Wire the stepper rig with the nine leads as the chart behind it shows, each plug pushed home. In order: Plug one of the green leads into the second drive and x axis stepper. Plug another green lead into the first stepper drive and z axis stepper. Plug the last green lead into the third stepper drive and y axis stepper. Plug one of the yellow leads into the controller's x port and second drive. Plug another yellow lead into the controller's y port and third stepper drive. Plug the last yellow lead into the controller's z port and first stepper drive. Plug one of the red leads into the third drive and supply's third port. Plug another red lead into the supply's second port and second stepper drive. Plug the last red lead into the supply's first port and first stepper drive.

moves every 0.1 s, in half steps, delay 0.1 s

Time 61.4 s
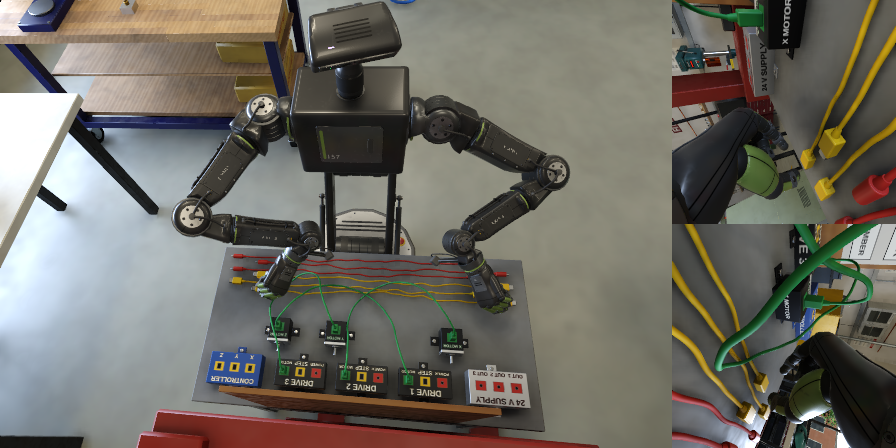C562 R431773349424564510491505401016t516525624i515569625m506543574r490540566l478539559e401707370 L596773335576565497508495600016t515475624i515431625m506457574r490460566l479461560e623727405

R497500503
hold
L500496503
R497500503 L501498501
R493502504500492500500 L507506505
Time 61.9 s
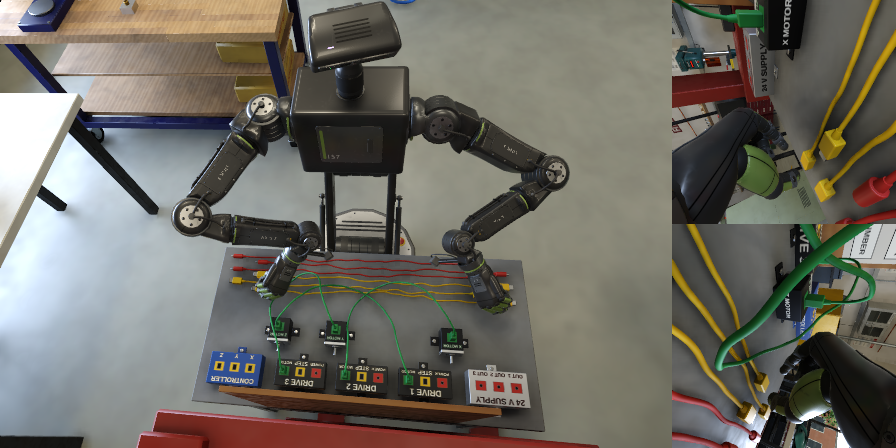C562 R431773349424564510491505401016t516525624i515569625m506543574r490540566l478539559e401707371 L596773335576565497508495600016t515475624i515431625m506457574r490460566l479461560e623727405

R488508505500486500500 L512514505499498499500
R488512505499482501500 L514518507
R487516506499480501500 L510520505
R491518505499486499500 L505518503501500499500
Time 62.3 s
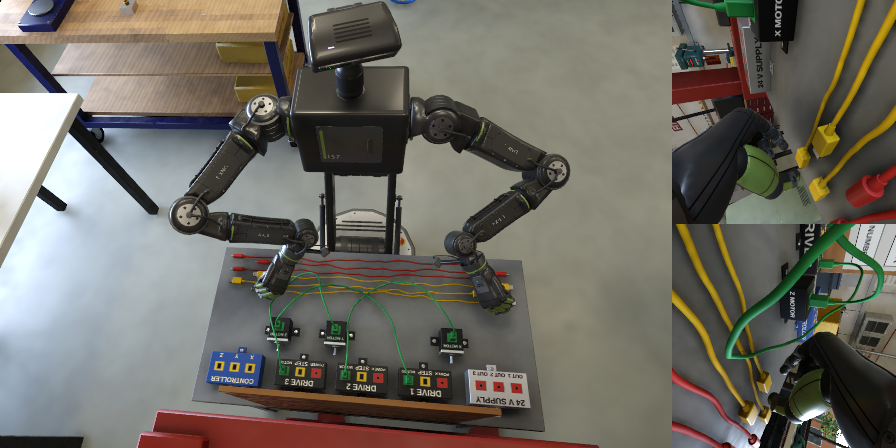C562 R429775349423564503500505400016t516525624i515569625m506543574r490540566l478539559e399707372 L599776335577564497507495600016t515475624i515431625m506457574r490460566l479461560e623726406

R496520504499494499500 L500514503
R497514503500498500500 L499512501
R499506501 L499510501
R497502497 L499504501
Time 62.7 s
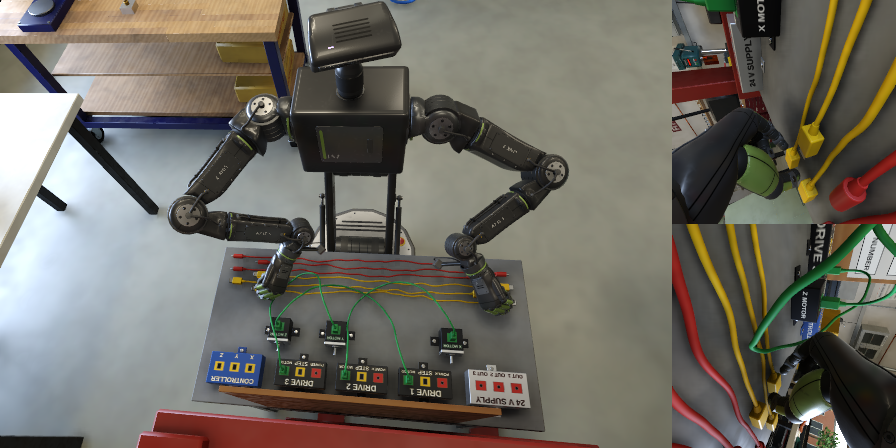C562 R428779349423564498507505400016t516525624i515569625m506543574r490540566l478539559e397708373 L599780336577564498507494600016t515475624i515431625m506457574r490460566l479461560e623728406

R498500494
R499500493e502492496
R499500493 Li500501500
R498502494
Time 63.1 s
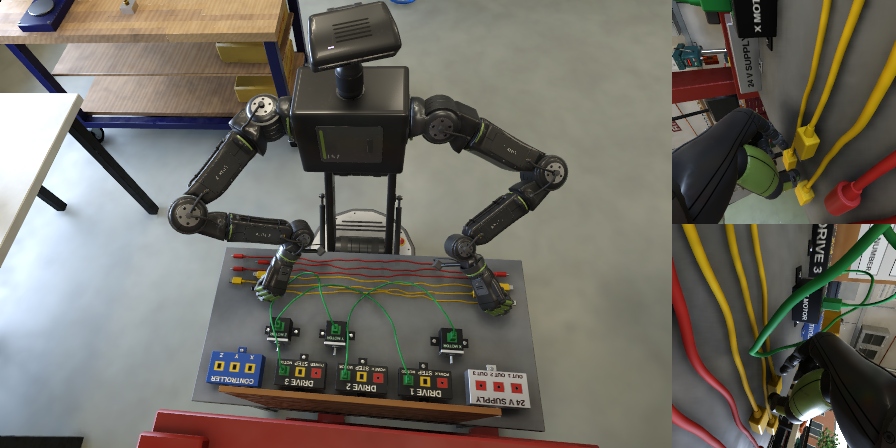C562 R428780348423564498507505400016t516525624i515569625m506543574r490540566l478539559e398708373 L599781335577564498507495600016t515475624i515431625m506457574r490460566l479461560e623728406

R499502496
R500502500
hold
hold
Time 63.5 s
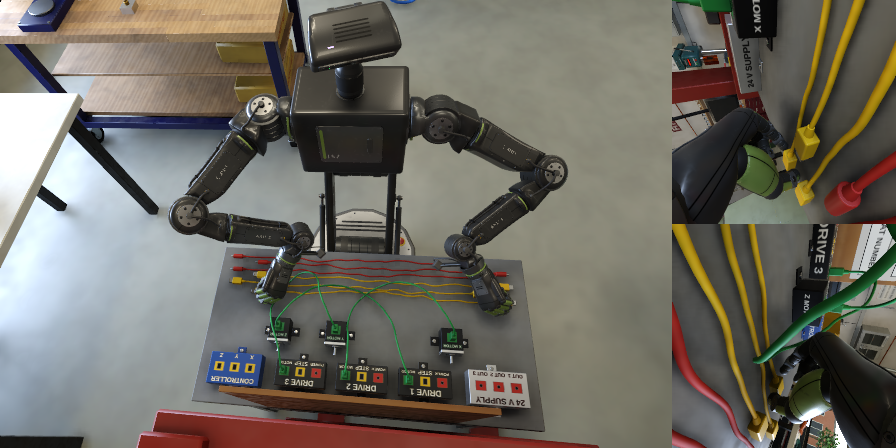C562 R428780347423564498507505400016t516525624i515569625m506543574r490540566l478539559e398708373 L599781335577564498507495600016t515475624i515431625m507457574r490460566l479461560e623728406

Li500501500
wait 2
Ri500499500 L498498504
Ri501499500
hold
Ri501498500 Li501502500
Ri500497500 Li501503500
Rt499504500i500494500 Lt500496500i501506500
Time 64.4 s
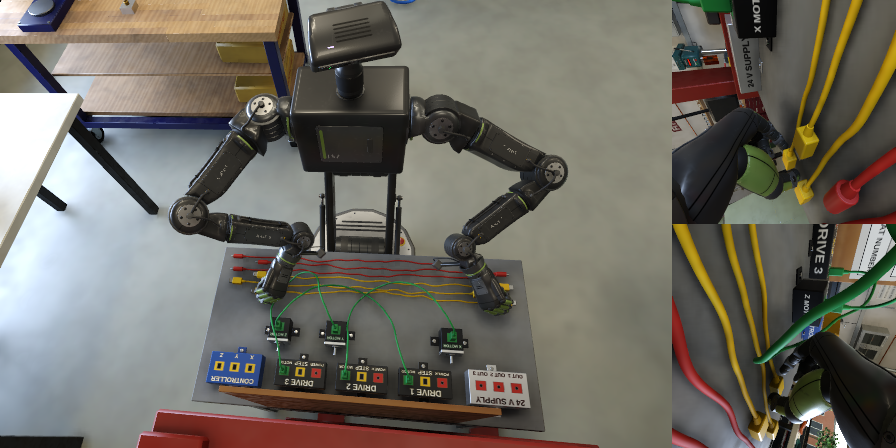C562 R428780347423564498507505400016t516525624i515569626m506543574r490540566l478539559e398708373 L599781336577564498507495600016t515475624i515431626m507457574r490460566l479461560e623728407

Ri500494500 Li500506500
Rt500504500i501493499 L500500503t500496500i500506500
Rt500504500i501493499 Lt500496500i501507500
Ri501494500 Lt500496500i501507499
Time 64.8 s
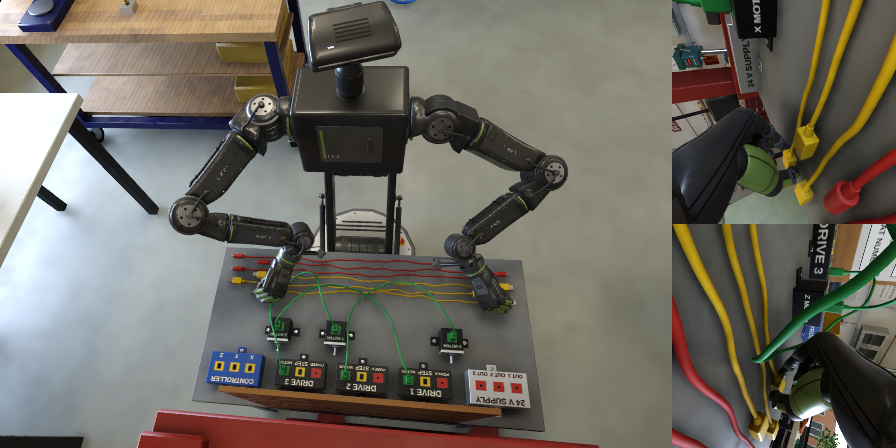C562 R428780347423564498507505400010t515529624i515564626m506543574r490540566l478539559e398708373 L599781336577564498507495600010t515471624i515436626m507457574r490460566l479461560e623728407

Rt500499500i500499500 Li501508499
Rt501515496i502485495m500500498r500500498l501500499 Lt500493498i502511497
Rt503529489i505471487m500500497r500500497l501500497 Lt502479492i504524490m500500497r500500497l500500498
Rt504533486i506469484m500500497r500500497 Lt504466485i507534482l501500497
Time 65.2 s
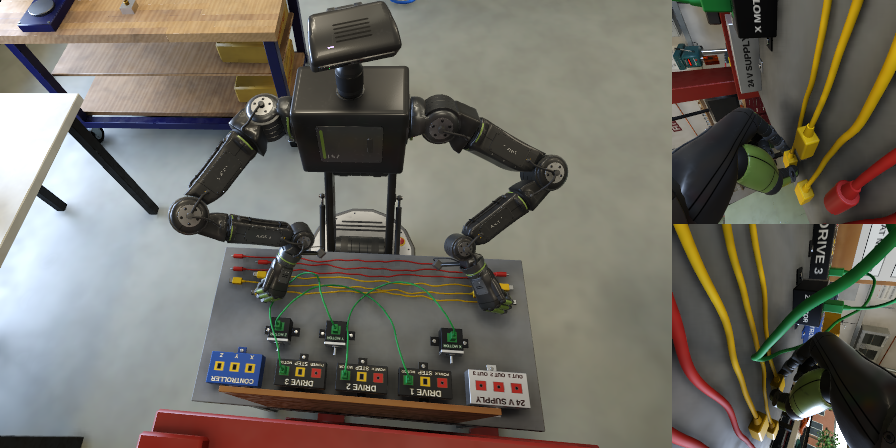C562 R428780347423564498507505400006t515531624i516560625m506544573r490540565l479539559e398708373 L599781336577564498507495600006t515469624i515440626m506456574r490460566l479461560e623728407

Rt505535484i507466482m500500497r500500497l500500498 Lt504464483i507536480m500500497r500500497
R498486504t505536483i507465480m500500497r500500497l500500498 L500484506t504464483i508536480m500500497r500500497l501499497
R501466507m500500497r500500497l500500498 L499462511m500500497r500500497
R507452526499500496500t504529488i506471486m500500497r500500497l501501498 L501444534498498504500t504468486i507533483m500500497r500500497l500500498
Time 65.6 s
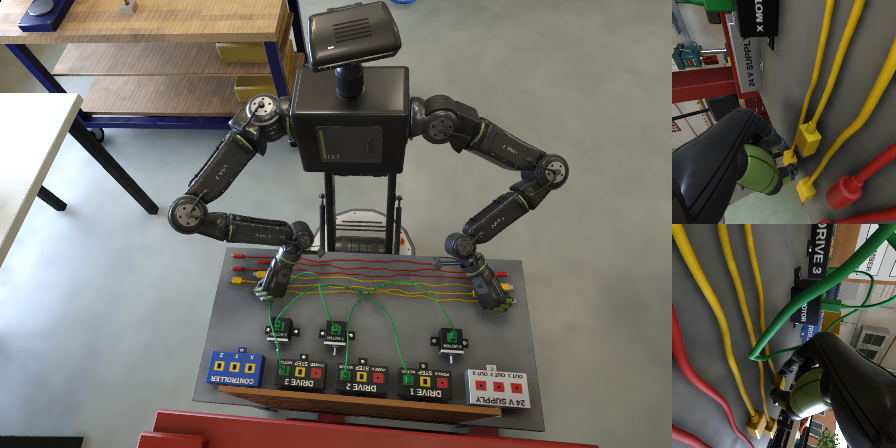C562 R428778347423564498507505400004t515532624i516559625m506544570r490540561l479540555e398707373 L600779336577564498507494600005t515468624i516441626m507456570r490460562l479460556e623727407

R515448553499500493500t503522493i504478492m500500497r500500497l501501498e493484504 L504442568499498508500t503476491i505526489m500500497r500500497l500500498
R517444562499502487500t502518495i503482494m500500497l500501498e487480506 L493438573502500514500t502482494i504520492m500500497l500500498
R515438548500502482500t503522493i503478491m500500497r500501498l500500498 L471430552501500523500t502478492i504524490m500500497r500499497l500499498
R505434517502502475500t503525490i501474488m500500497l500501498 L452426518502500530500t503474490i505527487m500500497l500499498
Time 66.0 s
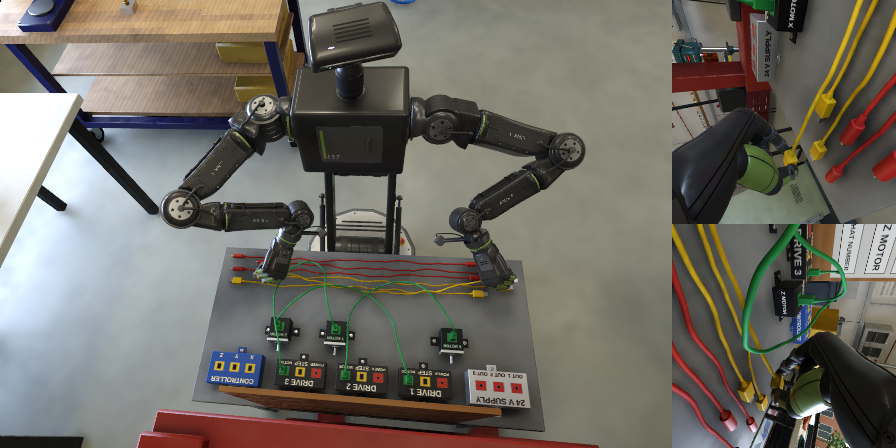C562 R431767357428570498507504400005t514532624i518560626m506544566r490540558l479541553e395703374 L598766349571570498508495600005t515468624i518440626m507456566r490460559l479460553e629715412

R494436484502504469500t505528488i501471485m500501498 L436426487504500534500t504471488i503531485
R488438465501504467500t508530486i498469483m500501498r499501499l500501499 L427430469503500537500t507468486i504534482m500499498r499499499l500499499e488514462
R487442461501502467500t510523492i501475489 L424436463503500537500t506475490i505526488l500499499
R487448455499502466500t510517495i502482493r499501499 L422444460502500536500t504483495i503518493m500499498r500499499l500499499
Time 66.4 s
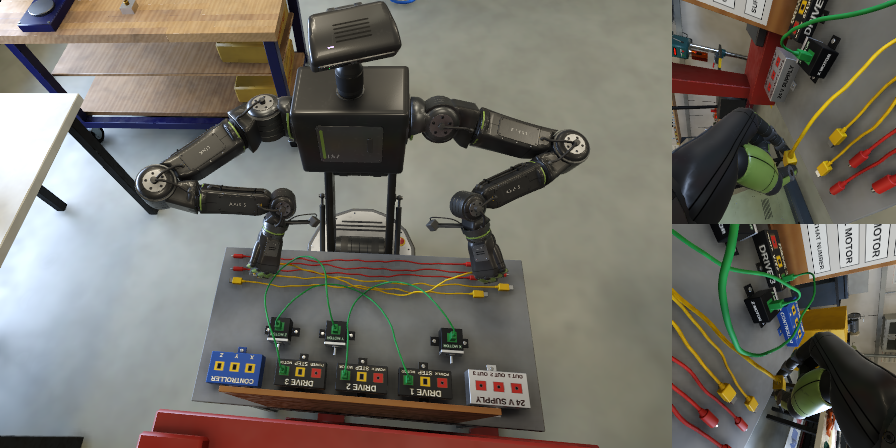C562 R431754354446584500506503400004t510533624i516559626m506545563r490541557l479542551e384694385 L584752346551586499509495599005t515468624i516441626m507455563r490459556l478459551e629711409

R487456452498504467500r500501499 L419456457504500534500m500499499r500498499
R489462448498504467500t505521493i503480492r500502499 L418468450504500531500
R488468444499502466500t502520493i503482493e479490543 L417480445502500530500t502482494m500500501
R488476441499502466500t500520493 L416488444501500528500
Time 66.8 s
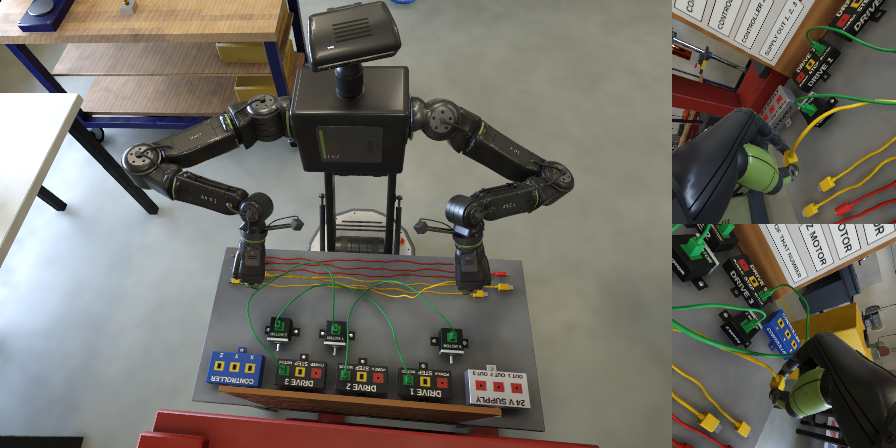C562 R430746343468595500504502400006t516531625i516559626m506545562r490543556l478542551e375690397 L565744335528596502511495599007t516469624i516441626m507454562r490457555l478458551e620721394

R487482440498504467500t502523492i504478491 L418490444501500528500
R487486437498504467500t503527490i505474489 L418490444501500528500
R488488436498502467500t504530488i506471486 L418490444501500528500e444516451
R488490436499502466500t505533486i507467484 L418490444500500530500t502479492i504522491
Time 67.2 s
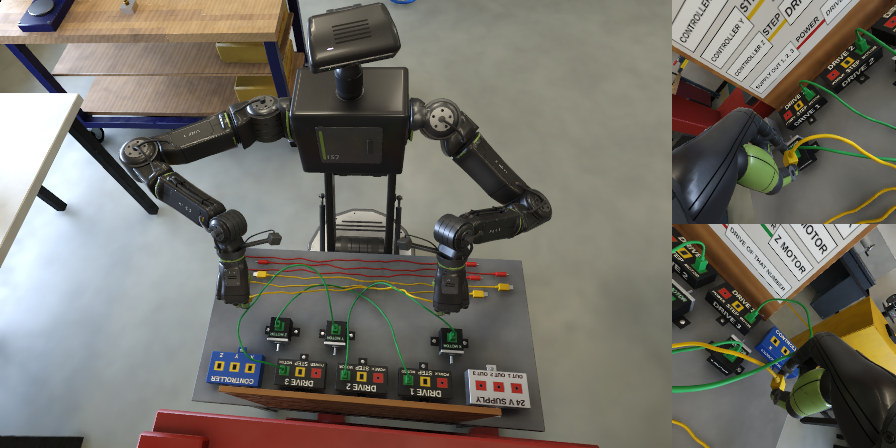C562 R428743329492600501503501400005t514532624i516559626m506545562r490543556l478542551e372690403 L546742322507600504512495599006t516469624i516441626m507455562r490457555l478458551e607729379

R490490437499504466500t505536483i507465481 L418492444500500530500t502480493i504520492
R490490437498504467500t506538481i508463479 L418492444501500528500t502477491i504523490
R490490437498504467500 L420492445501500528500t503474490i505527488
R491494439498504467500t507538482 L420492445500500530500t504471488i502531485
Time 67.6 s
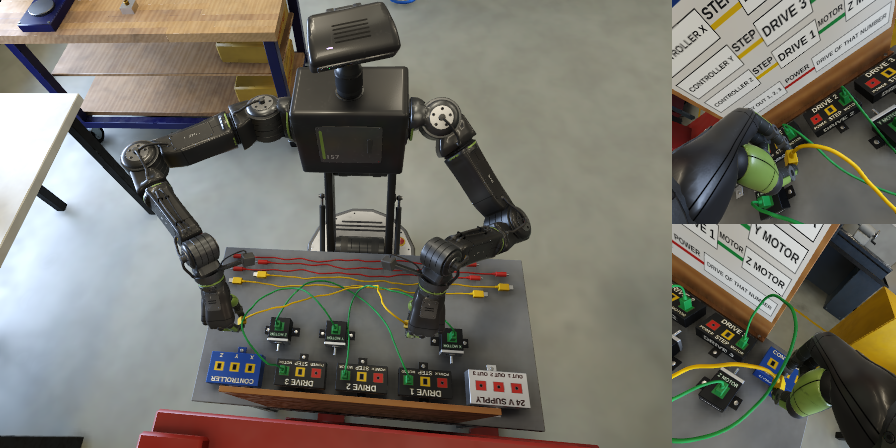C562 R427741314518598500501500400005t512532624i516559626m506545562r490543556l478542551e373692401 L527741310485599506513496599005t515468624i521441626m507455563r490457555l478458551e594732370

R491498441498502467500 L421492444500498530500t507468486i503534482
R491506444498502467500 L421498441501498531500t508464483i507536480
R492516448498504467500t508535484i507465481e514520474 L424506441501500531500t508464482
R493534456498504467500t509538482i508462479 L442528450501500534500
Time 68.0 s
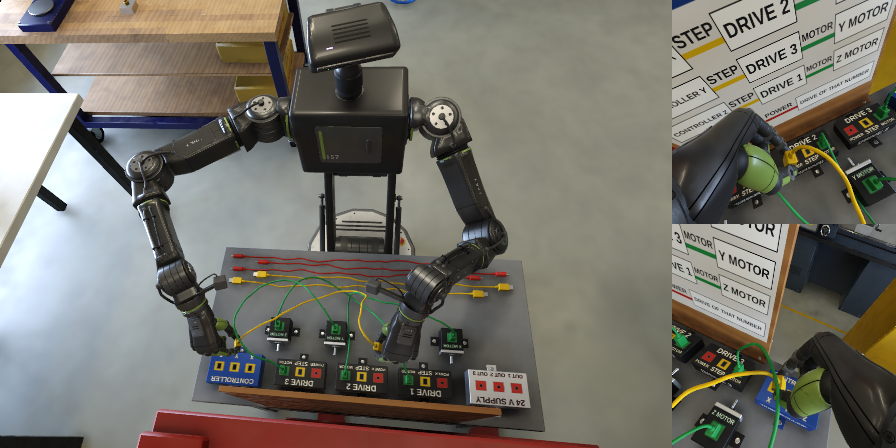C562 R425742301541591500499500400005t511532624i516559626m506545562r490543556l478542551e375696397 L509740297464593508514497599005t515468624i516441626m507455563r490457555l478458551e580734363

R492554467498504467500t509535485i507465482 L464554460501498537500
R496566480499504472500t509538482i508462479 L486574469501498537500
R497568487500504479500 L500582479501498531500
R500558494501502486500t509536484i507465481 L506576489499500520500
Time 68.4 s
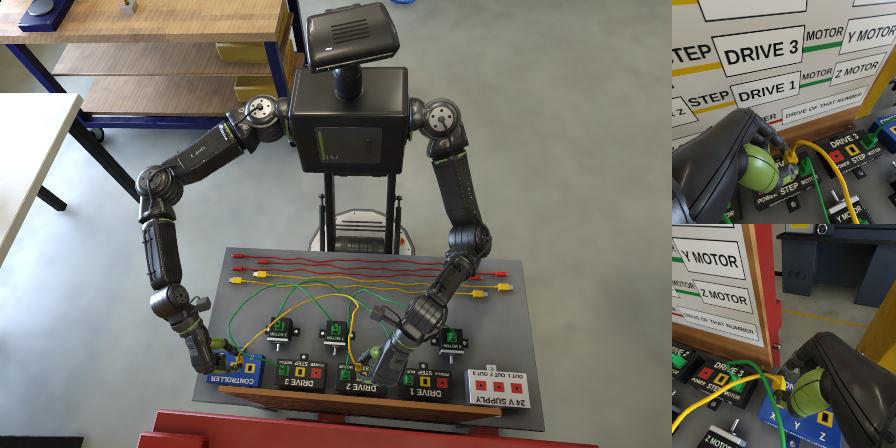C562 R424752294559580498497500400005t510532624i516559626m506545562r490543556l478542551e378705393 L500750289444582509514499599005t517468624i516441626m507455563r490457555l478458551e573741366

R503546500t510538482i508462479 L506560498498500510500
R504528502499500499500 L504536502
Rt509531487i506469484 Lt504465483
Rt507523492i504476490m500501499r500501499l500501499 Lt502472489i506529486
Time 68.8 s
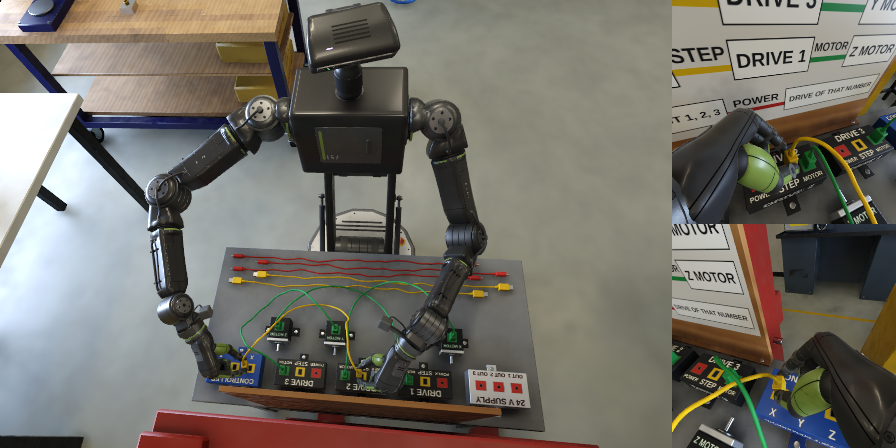C562 R424763293565576498496500400004t510533624i516559626m506545562r490543556l478542551e380713392 L500763287436576509514500599005t518468624i516441626m507455563r490457555l478458551e572748371

Rt507520494i503480492 Lt501480493i504522491m500500499r500499499l500500499
Lt500484494i503518493
Rm500500501l500499501 Lt500483494
Lr500500501l500500501
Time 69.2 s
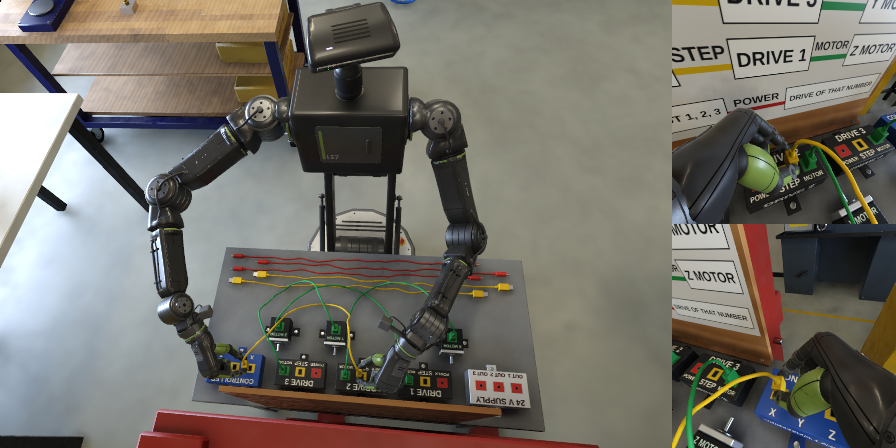C562 R424763293564576498496500400006t511531624i516559626m506546561r490544555l478543550e380713392 L500763287436576509514500599006t517469624i517441626m507455562r490456555l478458550e572748371

R505496503 L504498502
Rt505521493r500499501
L504498502
hold
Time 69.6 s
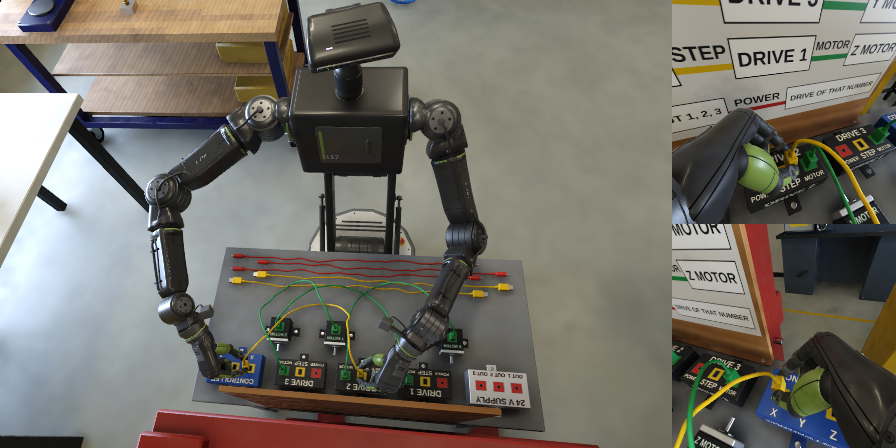C562 R425763293564576498496500400006t511531624i516559626m506546562r490543555l478542551e380713392 L501763287436576509514500599006t517469624i516441626m507455562r490456556l478458551e572748371

hold
hold
R503498503503508497500 L504502502496498501500
R503500503507516493500 L505508503493496501500
R501502501510520491500 L505510503491498502500
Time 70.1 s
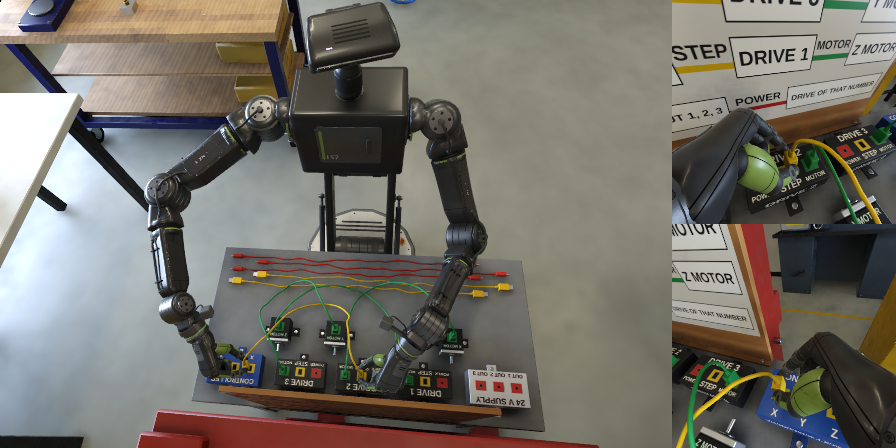C562 R425763293566575496492502400006t511531624i516559626m506546562r490543556l478542551e380712392 L501764287436577507513502599006t517469624i516441626m507455562r490456556l478458551e573748371

R501502501510520491500 L504508502491498502500
R503502503507516493500t504521493 L503508500
R504504502504510496500e502490493 L501506501
R503506500 L501504501
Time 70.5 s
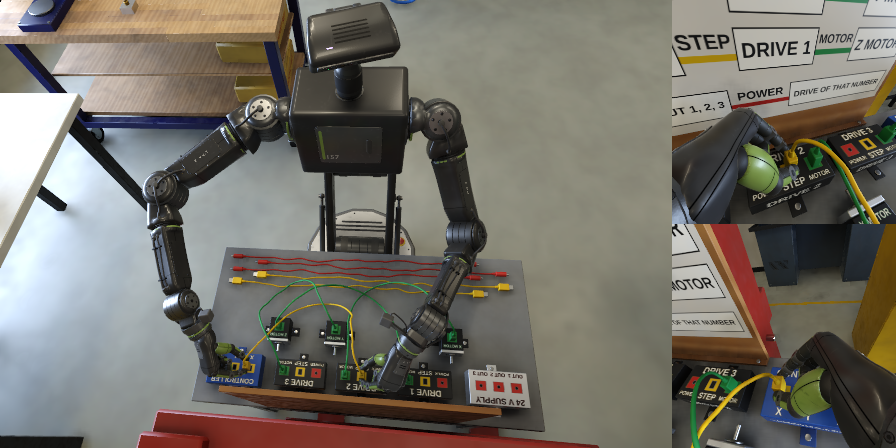C562 R425764293569572492480509403006t510531624i516559626m506546562r490543556l478542551e379711393 L501766286435576502512507599006t517469624i516441626m507455562r490456556l478458551e573751374

R501506501500502500500 L501504501
R503502503 L501502501
hold
L503500503t501480494i504520493m500500501l501500500
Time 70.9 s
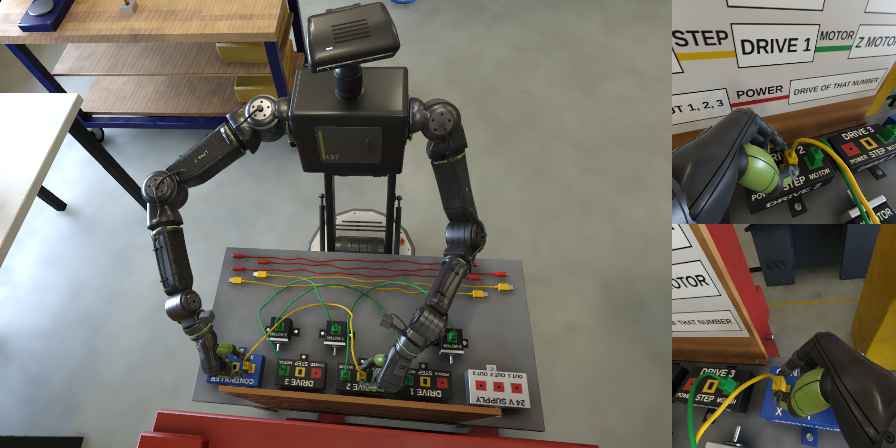C562 R425765293569571492478510403006t510531624i516559626m506546562r490543556l478542551e379710393 L501767286435576502512507599006t517469624i516441626m507455562r490456556l478458551e573751374

Lt501477492i504523490
R501500501 Lt501479493i503522491
R503504500503502500500 L501504501t501475490i501525488
R504510502504504502500 L501512501t502471488i502528486
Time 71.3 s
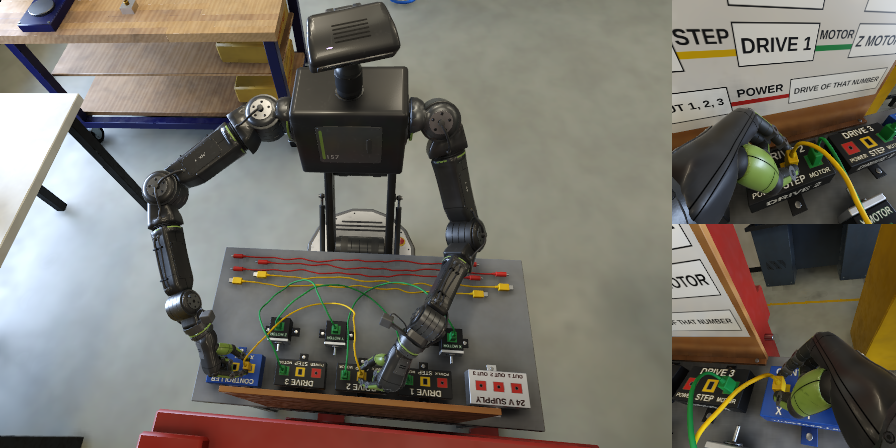C562 R425765293569571492478510403006t510531624i516559626m506546562r490543556l478542551e379710392 L501767287435576502512507599006t516469624i516441626m507455562r490456556l478458551e573751374

R503516503t504523492i504478491 L500520503t503468486i506531484
R503522503t505526491i505475489 L503526503t504465484i507534482
R503524503t505530489i505471487 L501528501t504464483i507536480
R501530501t505533486i506468484 L503534500
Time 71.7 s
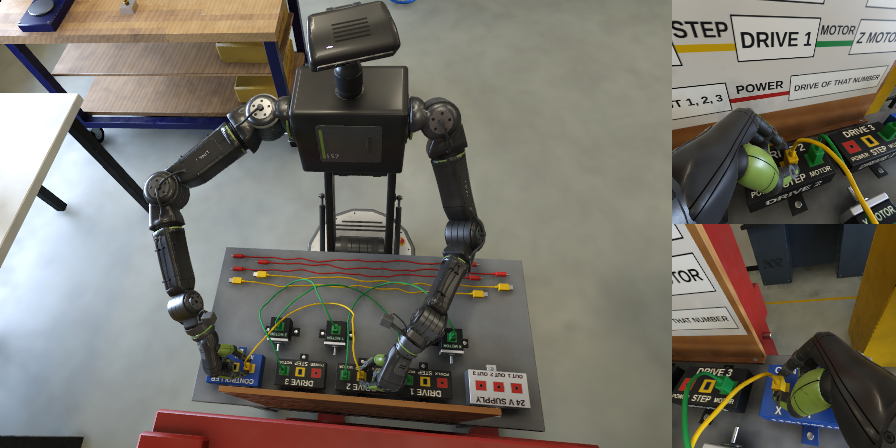C562 R425767293569572491476510403006t511531624i516558626m506546562r490543556l478542551e380711392 L501769287435576501511508599005t517468624i516441626m507455563r490456556l478458551e573752375

R500532503t506537484i507466482 L503536503t502465483
R501526504t506540481i506463479 L504530504
R501526507t506540481 L502530506
R504526507t509540481 L500530506
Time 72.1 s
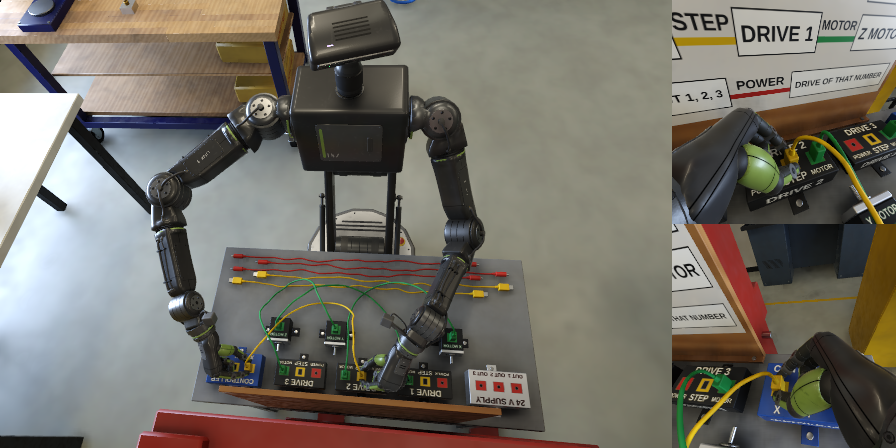C562 R425769293569571490476510403005t511532624i517558626m506546562r490543556l478542551e380712391 L502770287434575501511509599005t519467624i516441626m507455563r490456556l478458551e572752375

R505526506i507463478 L498528504
R507524505 L497528503506502498500
R505514503 L499518501
R504506504 L500510503
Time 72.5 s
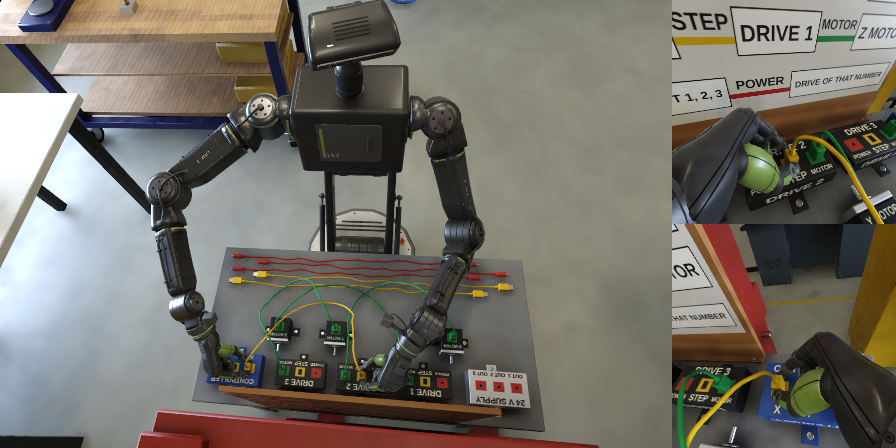C562 R425769293569572490476510403005t511532624i517558626m506546562r490543556l478542551e380712391 L501770287435576501511508599005t519467624i516441626m507455563r490456556l478458551e572752375

R503506503 L500510503
L500510503
hold
hold
R504502504t504521493i503480492 L500504503t500481494i503520492
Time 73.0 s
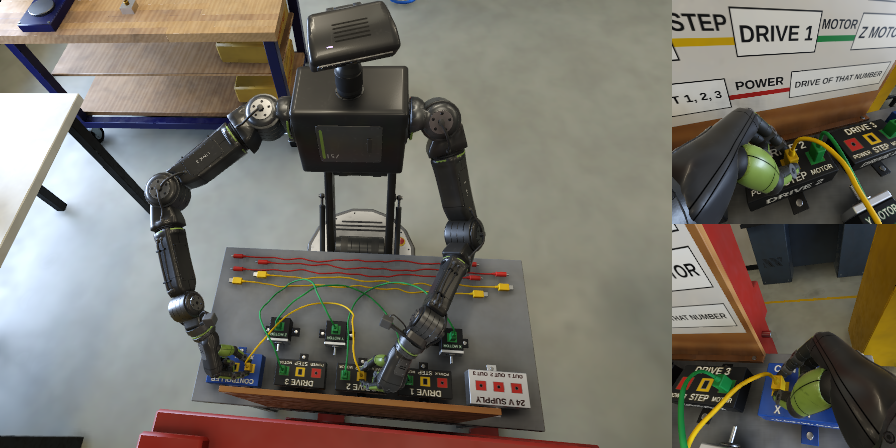C562 R425768293569572491476511403005t511532624i516558626m506546562r490543556l478542551e380712391 L501770287435576502512507599005t518468624i516441626m507455563r490456556l478458551e572752375

R504498504t501500500i500499500 L500498503t501500500i500501500
R503496503t500498500i500502500 Lt500502500i500498500
Rt501496500i500504500 Lt501503500i500496500
Rt502492500i499510499m500500502r500499502l500499501 Lt499507499i499491499m500500502r500501502l500501501
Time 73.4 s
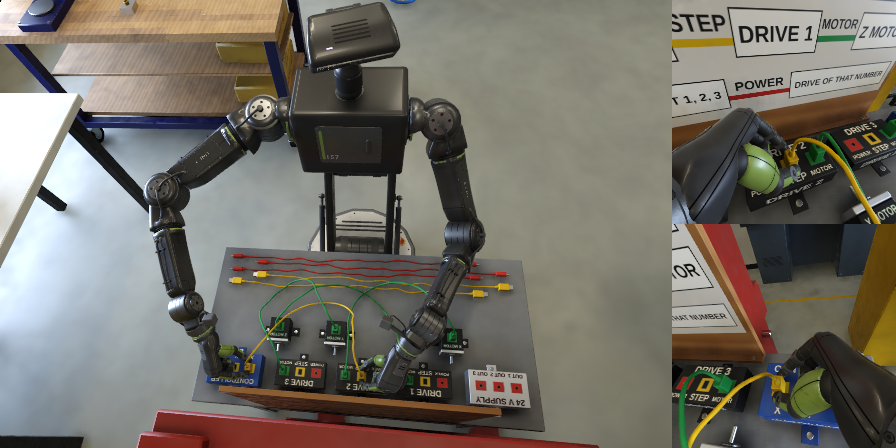C562 R425768293569572492476511403009t510529624i516560626m506546562r490543556l478542551e380711392 L501770287436576503512506599009t518471624i515439626m507455563r490456556l478458551e573752375

R498494504t504493500i499510499m500498506r500497503l501497503 L505494503t498507500i500491499m500502506r500502506l501503503
R484478506t503498500i499506499m500499504r500498506l500499504 L520476501t497503500i499495499m500501504r500501504l500501504
R470458508i499501500m500499508r500499504l501499503 L534456502t498499501i500499500m499501507r500503504l501502504
R462434512500498506500t501502500l500501504 L541432507500500497500m499500506r500502504l500501505
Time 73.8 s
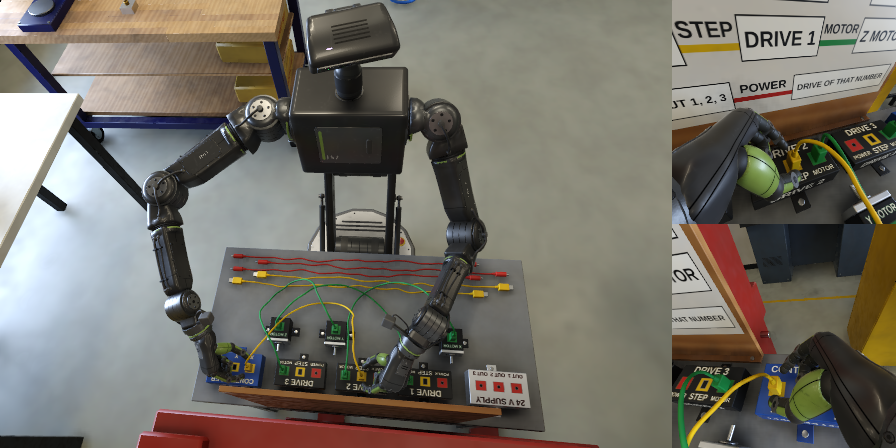C562 R422766293569572492476511403019t514523624i515570625m506544567r490540561l478540554e379710393 L504767286435576503512506599018t516477624i515431625m507456567r490458561l478460554e574751375

R461418519501498510500i500499500r500500502 L542416511499500493500t499499500m500500502r500501505
R466408528502498514500m500500502l500500503e480446526 L543404515498500489500i500501500m500500502e538456480
R472414538503496521500i500499500m500500502r500500502 L545406524500500484500m500500502l501500502
R481438548504494529500r500500502 L558426539500500479500
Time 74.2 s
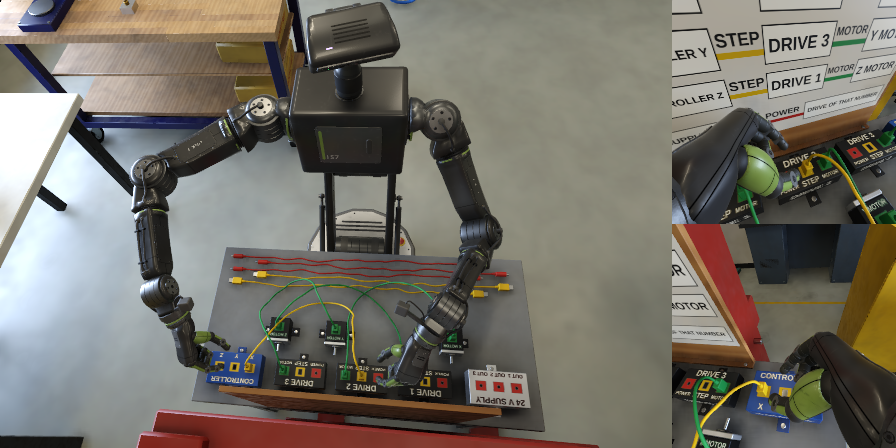C562 R414749298562578493477510403017t514525624i515569625m506544573r490540563l478540558e374702399 L513749289441581502512507599016t515475624i515431625m506457572r490460566l478461559e581745372

R492472555506494534500r500500502l501500501 L570452555499500472500m500500502
R502492557506494537500r500500502 L578474567499500466500
R508504557506494537500l501499501 L579492572499500463500
R509510556506494537500 L579502572499500463500
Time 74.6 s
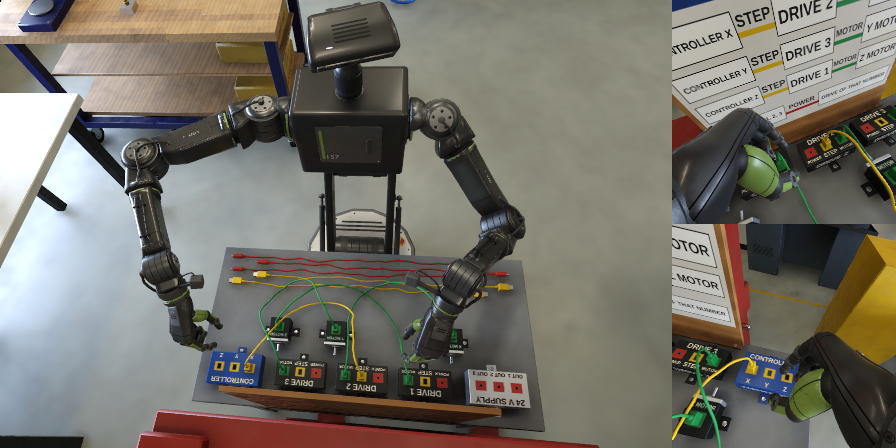C562 R411744310540592498478508403017t514525624i515569625m506544574r490540565l479540559e371695406 L528740301460592500512505599016t515475624i515431625m506457574r490460566l479461560e594738374

R509512556506494537500 L579502572499500463500
R509512553505492536500 L578502573499500463500
R508514554506492537500 L578502573501500462500
R508512554506494537500 L578502573501500462500
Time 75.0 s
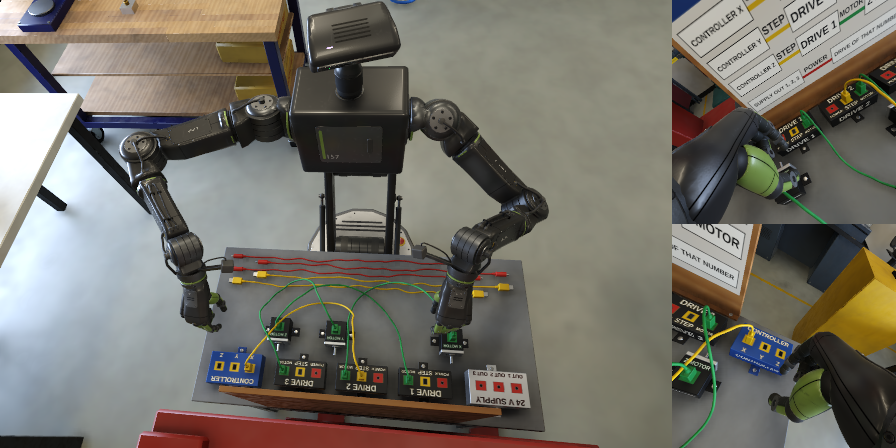C562 R411747321513599503481506402017t514525624i515569625m506544574r490540566l479539560e369693409 L546741317487599499512503599016t515475624i515431625m506457574r490460566l479461560e607732382

R508512554506494537500e502490496 L576504571499500463500
R508516554506494537500 L574508568499500463500
R509514553505494536500 L568512562501500462500
R509516556506494537500 L560520553501500462500
